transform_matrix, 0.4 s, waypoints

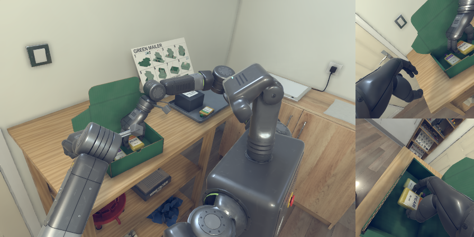R 505 1 916, 0 0 -100, 22 98 0, 46, tips 15 14 124, 24 75 125, 7 76 125, -10 42 56, -22 42 51. L 441 242 1041, 21 -5 -98, -94 25 -21, 42, tips 15 -19 125, 23 -75 125, 6 -75 125, -10 -40 66, -22 -39 60. Base. Camera -9 509 1531, 44 -70 -56, -81 -58 9
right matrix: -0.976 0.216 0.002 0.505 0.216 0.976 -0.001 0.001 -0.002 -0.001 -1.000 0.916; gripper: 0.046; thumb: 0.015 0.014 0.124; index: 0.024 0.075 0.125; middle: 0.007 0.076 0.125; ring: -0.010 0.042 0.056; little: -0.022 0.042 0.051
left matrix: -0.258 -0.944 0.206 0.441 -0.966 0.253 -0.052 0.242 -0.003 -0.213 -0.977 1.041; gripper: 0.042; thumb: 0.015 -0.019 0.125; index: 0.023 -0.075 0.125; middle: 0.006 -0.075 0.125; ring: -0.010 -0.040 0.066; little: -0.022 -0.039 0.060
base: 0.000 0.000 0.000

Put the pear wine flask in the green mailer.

right matrix: -0.976 0.219 0.003 0.507 0.219 0.976 0.000 0.008 -0.003 0.001 -1.000 0.881; gripper: 0.031; thumb: 0.017 0.041 0.118; index: 0.022 0.061 0.122; middle: 0.006 0.062 0.121; ring: -0.010 0.042 0.057
left matrix: -0.259 -0.944 0.206 0.441 -0.966 0.253 -0.053 0.243 -0.003 -0.213 -0.977 1.041; little: -0.021 -0.039 0.060
